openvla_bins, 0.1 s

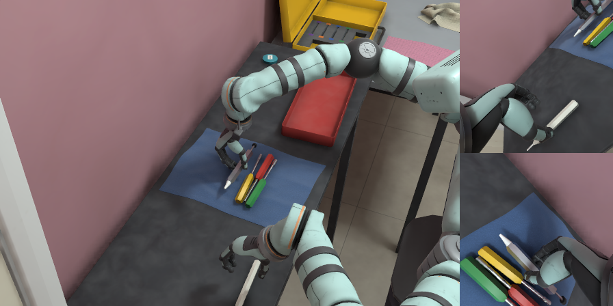R 22 31 1370, 44 79 42, -79 11 61, 14, tips 13 26 105, 18 52 106, 3 52 105. L 33 227 1121, -1 74 68, 93 25 -26, 46, tips 12 -10 105, 18 -68 105, 3 -69 106. Base. Camera 978, 1 -74 -67

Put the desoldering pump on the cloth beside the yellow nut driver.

128 129 129 128 129 127 0 128 128 128 128 128 128 128 128 128 128 128 128 128 128 128 146 128 128 128 128 128 128 128 128 128 128 128 128
